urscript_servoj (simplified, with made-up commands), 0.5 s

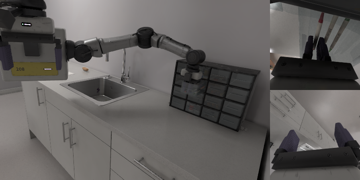R joints 115 -12 -101 38 -63 100 -130, 595 99 353, 0 0 -100, 0 -100 0, 94. L joints -10 107 -13 68 115 -80 94, 354 750 171, -5 -3 -100, 87 49 -6, 13. Torso joints 363. Base. Camera 1041 186 444, -88 34 -34, 33 94 8
right: servoj([2.0041, -0.2082, -1.7576, 0.6616, -1.0937, 1.7399, -2.2711])
right: rq_move(0)
left: servoj([-0.1667, 1.8733, -0.2279, 1.1946, 2.0147, -1.3918, 1.6442])
left: rq_move(219)
set_torso([0.363])
set_base([0.000, 0.000, 0.0000])

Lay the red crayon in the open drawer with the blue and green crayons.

right: servoj([2.0041, -0.2094, -1.7576, 0.6590, -1.0938, 1.7404, -2.2724])
left: servoj([-0.1603, 1.9080, -0.1964, 1.1620, 2.0341, -1.4523, 1.6269])
left: rq_move(224)
set_base([0.000, 0.000, 0.0001])
